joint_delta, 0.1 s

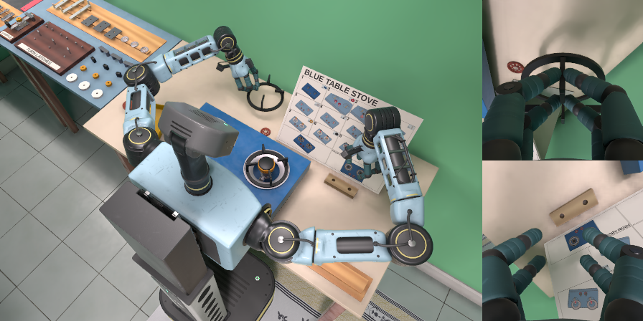R joints 106 63 -89 107 102 -103 -15, 443 -279 166, 0 0 -100, 50 87 0, 43, tips 18 -30 131, 19 30 131, -19 29 131, -19 -29 131. L joints 82 52 -71 87 -82 82 56, 559 205 114, 15 -38 -91, 93 37 0, 0, tips 18 8 130, 19 -8 130, -19 -8 131, -19 8 131. Torso joints 581. Base. Camera -208 -353 1120, 41 34 -85, 60 -80 -3

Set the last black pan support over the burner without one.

R500500500500500500500501t500500500i500499500m500499500r500500500 L509565537566581579375500t500486493i500523487m500526484r500474484 B500500500
